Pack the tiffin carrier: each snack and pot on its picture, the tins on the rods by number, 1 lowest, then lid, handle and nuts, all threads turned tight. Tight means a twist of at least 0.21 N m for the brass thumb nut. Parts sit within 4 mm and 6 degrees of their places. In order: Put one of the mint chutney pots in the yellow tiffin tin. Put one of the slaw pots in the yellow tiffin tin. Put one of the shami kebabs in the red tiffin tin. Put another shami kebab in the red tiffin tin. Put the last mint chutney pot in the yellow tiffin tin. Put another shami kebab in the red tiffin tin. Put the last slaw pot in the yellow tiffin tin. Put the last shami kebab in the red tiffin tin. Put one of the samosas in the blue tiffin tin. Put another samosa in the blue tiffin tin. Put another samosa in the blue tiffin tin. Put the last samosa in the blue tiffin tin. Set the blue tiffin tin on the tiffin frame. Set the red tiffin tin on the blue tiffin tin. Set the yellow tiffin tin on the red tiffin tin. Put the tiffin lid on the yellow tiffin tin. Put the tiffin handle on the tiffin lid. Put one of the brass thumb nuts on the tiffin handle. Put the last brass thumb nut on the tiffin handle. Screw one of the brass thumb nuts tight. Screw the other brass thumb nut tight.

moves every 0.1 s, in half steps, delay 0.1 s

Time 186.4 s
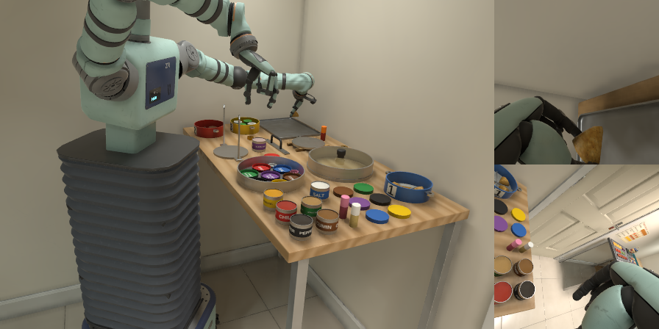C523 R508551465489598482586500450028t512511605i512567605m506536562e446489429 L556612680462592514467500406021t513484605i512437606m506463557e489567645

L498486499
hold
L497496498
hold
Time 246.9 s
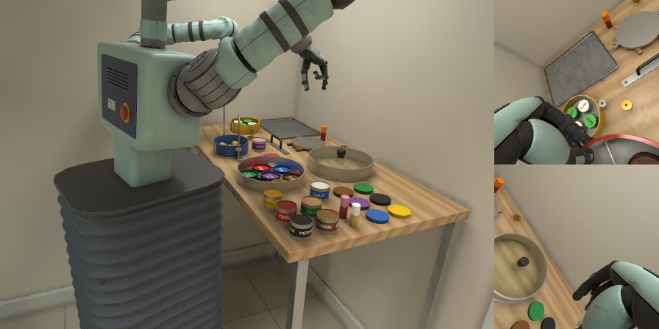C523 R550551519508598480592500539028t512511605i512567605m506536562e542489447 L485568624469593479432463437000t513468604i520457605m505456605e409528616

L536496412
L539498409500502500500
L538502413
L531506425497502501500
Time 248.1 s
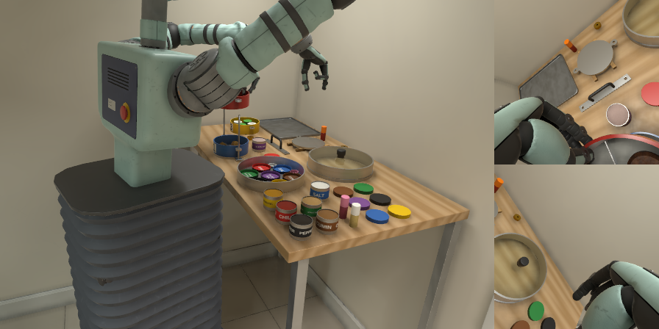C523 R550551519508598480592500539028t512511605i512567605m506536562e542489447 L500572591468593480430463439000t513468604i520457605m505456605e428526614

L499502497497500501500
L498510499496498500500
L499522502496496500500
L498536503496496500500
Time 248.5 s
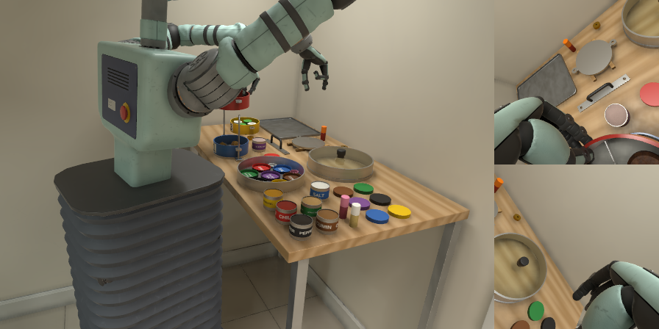C523 R550551519508598480592500539028t512511605i512567605m506536562e542489447 L500574591468592478431462439000t513468604i520457605m505456605e428527614

L499540502
L498534499498498499500
L499526497
L498520496
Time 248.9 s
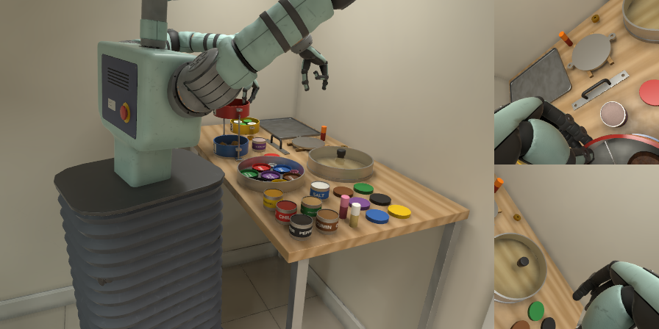C523 R550551519508598480592500539028t512511605i512567605m506536562e542489447 L500581592469592476432461438000t513468604i520457605m505456605e427532615

L498526496
L498538499
L498550499
L498556499
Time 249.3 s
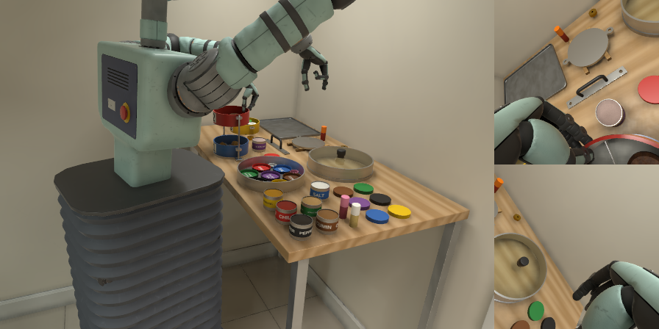C523 R550551519508598480592500539028t512511605i512567605m506536562e542489447 L500590592470592476432461438000t513468604i520457605m505456605e427536615

L498554499
L499546497
L499534497
L497522498
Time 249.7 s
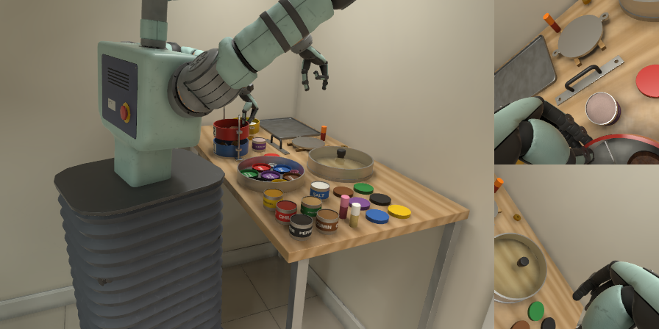C523 R550551519508598480592500539028t512511605i512567605m506536562e542489447 L500602592470592476432461438000t513468604i520457605m505456605e428543615

L498510499
L498502499
hold
hold
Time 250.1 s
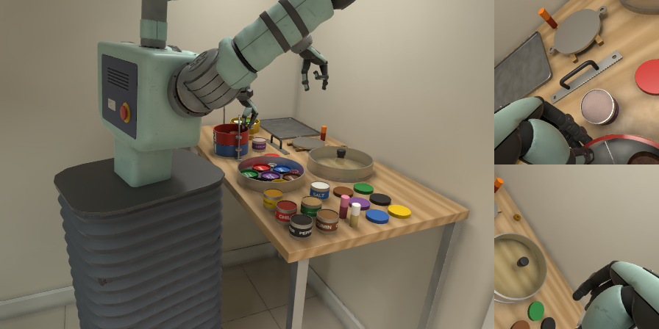C523 R550551519508598480592500539028t512511605i512567605m506536562e542489447 L500606592470592476432461438000t513468604i520457605m505456605e428546615

hold
L499496497500500500500t501492497i499504499m500504498
Lt500499500i500501500m500501500
Lt500501500i500499500m500499500
Lt500501500i500498500m500498500
Lt500502500i500497500m500497500
Lt500502500i500497500m500497500
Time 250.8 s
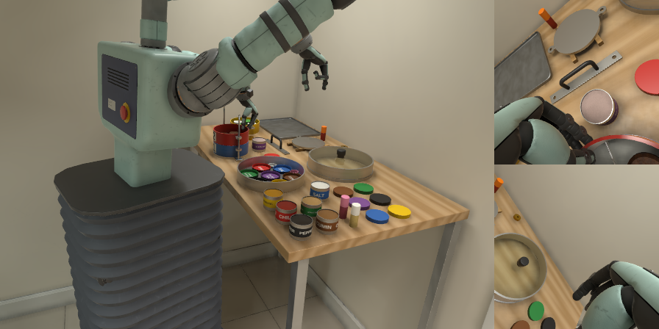C523 R550551519508598480592500539028t512511605i512567605m506536562e542489447 L500606592470592476432461438003t513470605i520455606m506454605e428546615

Lt500504500i500496500m500496500
Lt500502500i500495500m500496500
hold
hold
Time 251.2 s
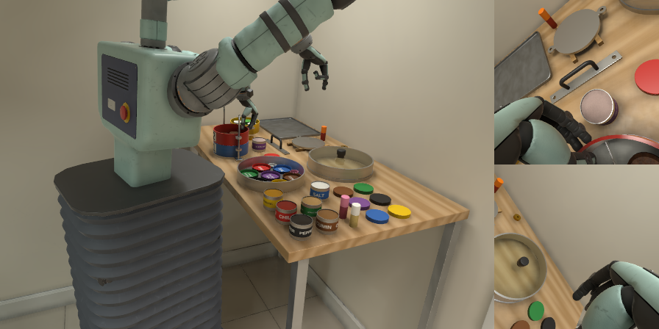C523 R550551519508598480592500539028t512511605i512567605m506536562e542489447 L500606592470592476432461438010t513473605i520451606m506450605e428546615

L498488499
L498470499
L503448499
L511426505
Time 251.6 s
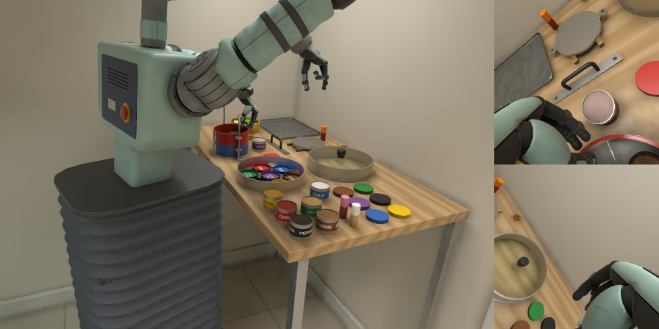C523 R550551519508598480592500539028t512511605i512567605m506536562e542489447 L500603592470592476432461438012t513473605i520449606m506449605e428544615

L517426506
L520446506
L516470505501500498500
L505486503
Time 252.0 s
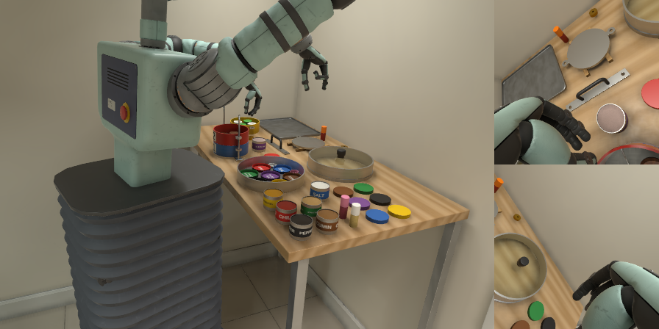C523 R550551519508598480592500539028t512511605i512567605m506536562e542489447 L504590593470592476432461438012t513473605i520449606m506449605e430536615

hold
hold
hold
hold
hold
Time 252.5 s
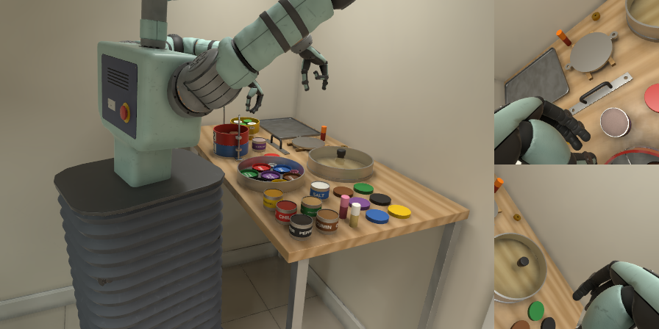C523 R550551519508598480592500539028t512511605i512567605m506536562e542489447 L505588594471593476432462438012t513473605i520449606m506449605e430536614

L498500499
hold
hold
hold
L495498497503502499500t500505500i500495500m500495500
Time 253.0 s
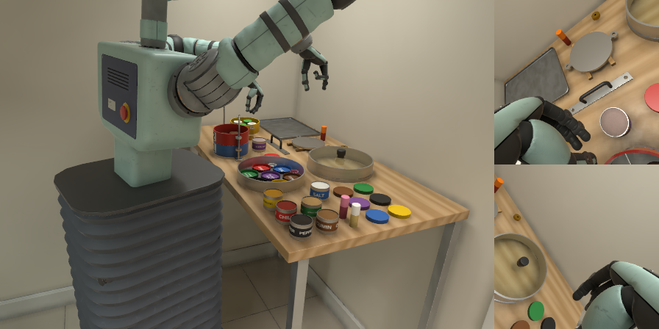C523 R550551519508598480592500539028t512511605i512567605m506536562e542489447 L505589594471592476432462438012t513473605i520449606m506449605e430536614

L493502496505504496500t500510500i500489500m500489500
L490506494507504493500t500515500i500484500m500484500
L488508493507504488500t500518500i499482500m500482500
L486510491509506486500t500519500i499482500m500482500
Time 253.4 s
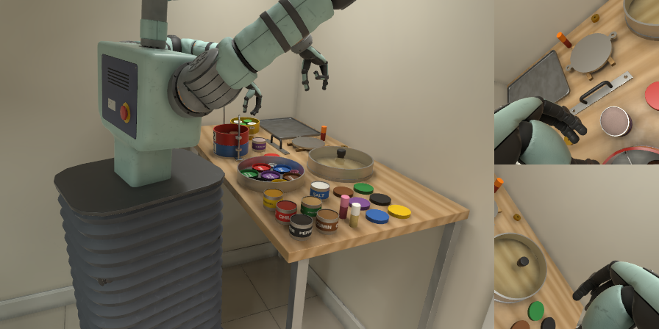C523 R550551519508598480592500539028t512511605i512567605m506536562e542489447 L503590593474595481429467438035t513484605i521436606m506436605e429537615

L484510492510506488500t500516500i500485500m500485500
L484510492510506488500
L486510491509506486500i500496499
L486512491509506486500
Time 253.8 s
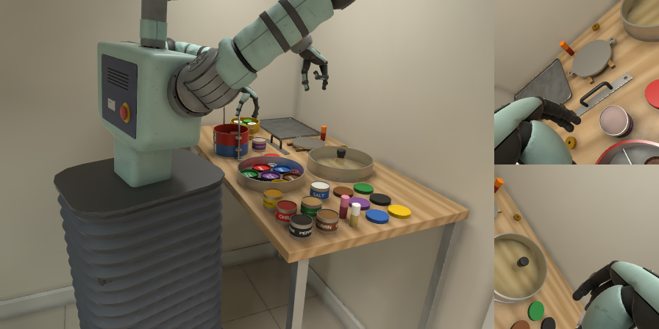C523 R550551519508598480592500539028t512511605i512567605m506536562e542489447 L501593592483598489423480440071t513502605i520419606m506419605e423539616

L485510490509506486500
L484510492510506488500
L484512492509506486500
L485512493507504488500
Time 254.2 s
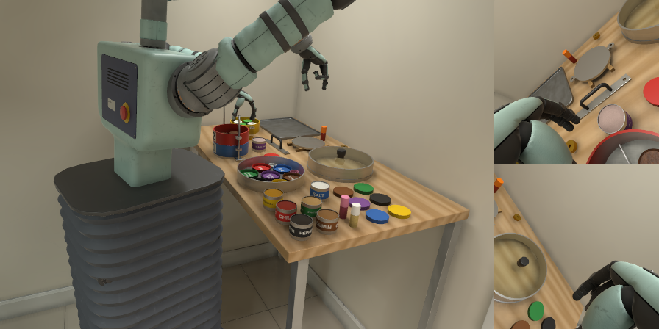C523 R550551519508598480592500539028t512511605i512567605m506536562e542489447 L498596591493600496419492442072t513503605i520418605m506418605e418542617

L486510491507504488500
L486510491507506488500
L488508493507506488500
L492506495505504492500
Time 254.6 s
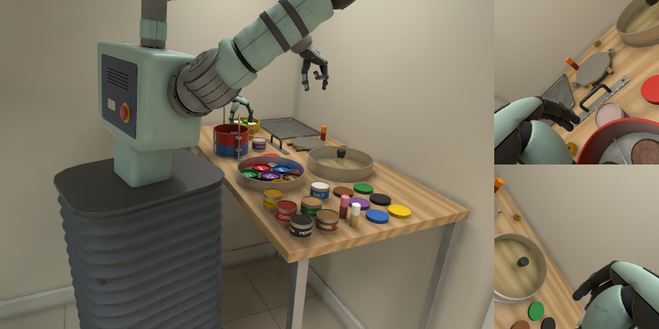C523 R550551519508598480592500539028t512511605i512567605m506536562e542489447 L495599590502600502416503446072t513503605i520418605m506418605e413546617

L493502496503502495500
hold
hold
hold
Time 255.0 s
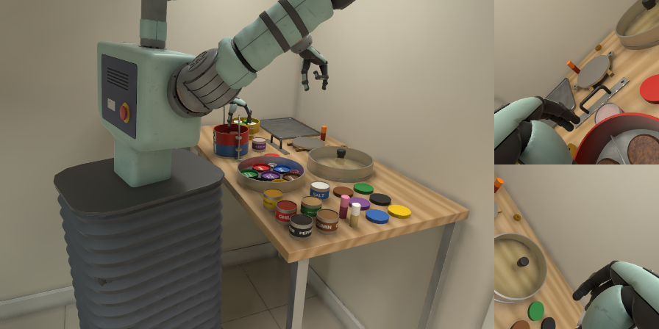C523 R550551519508598480592500539028t512511605i512567605m506536562e542489447 L494600589506600504416507447072t513503605i520418605m506418605e411547617

L501510498
L501522498498500499500
L501526498
L499524497
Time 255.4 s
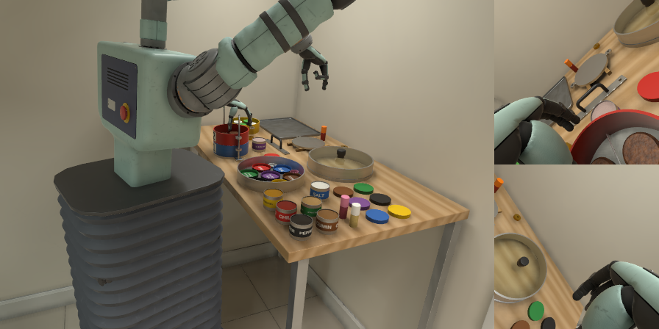C523 R550551519508598480592500539028t512511605i512567605m506536562e542489447 L495604589506600503416507447072t513503605i520418605m506418605e411549617

L498518499
L500510500
L502502501
L503498502
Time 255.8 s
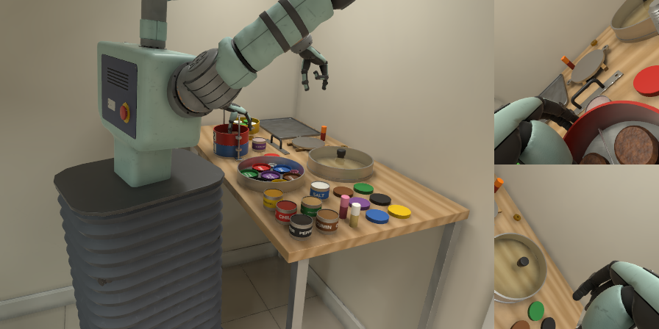C523 R550551519508598480592500539028t512511605i512567605m506536562e542489447 L495608589506600503416507447072t513503605i520418605m506418605e411552616

L504498500
L506498499
L506496499
hold
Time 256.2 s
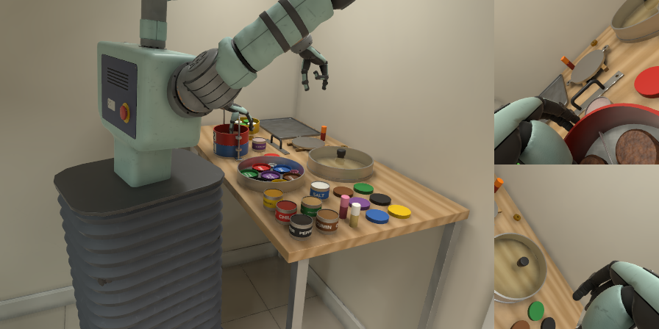C523 R550551519508598480592500539028t512511605i512567605m506536562e542489447 L496608590506600503416507447072t513503605i520418605m506418605e412553616

hold
L499496497
L497490493
L495484485
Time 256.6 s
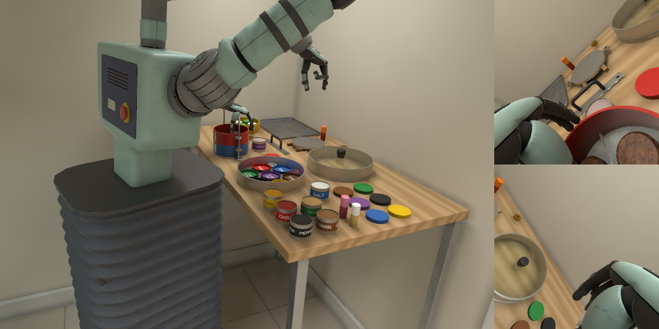C523 R550551519508598480592500539028t512511605i512567605m506536562e542489447 L497607590506600503416507447072t513503605i520418605m506418605e412553616

L501484472
L508488460
L513494454
L514500455
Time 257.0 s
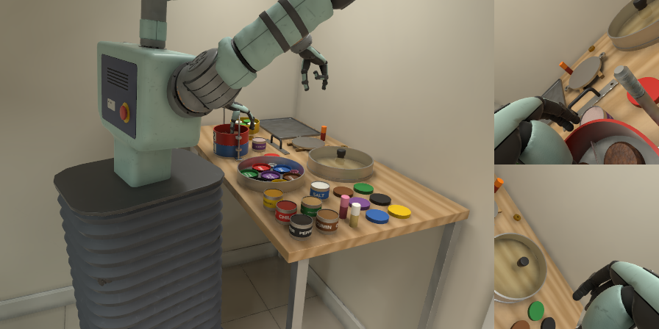C523 R550551519508598480592500539028t512511605i512567605m506536562e542489447 L498605583506600503416507447072t513503605i520418605m506418605e416553616

L510504466
L506508480
L501508491
L498506499
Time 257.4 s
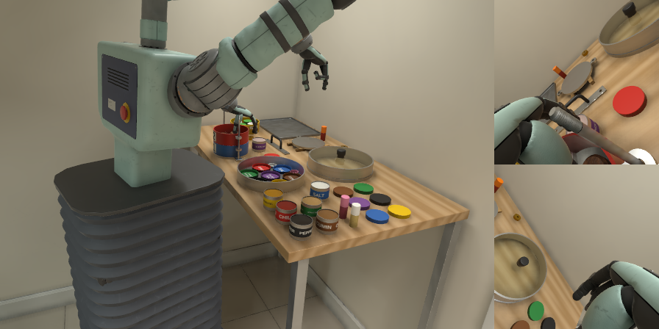C523 R550551519508598480592500539028t512511605i512567605m506536562e542489447 L500607577506600504416507447072t513503605i520418605m506418605e423557614

L499502502
L501498503
L503498502
L504498500
